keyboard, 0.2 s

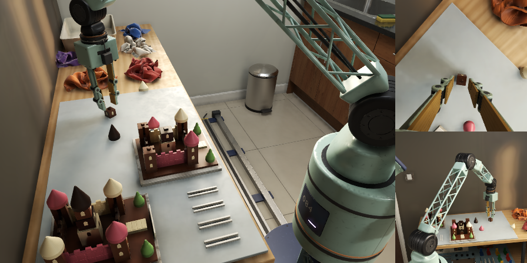R -347 596 1000, 0 100 0, 62 0 79, 45. Base. Camera 1454, 0 60 80, 100 0 0

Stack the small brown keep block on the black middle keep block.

> d1 f14 w1
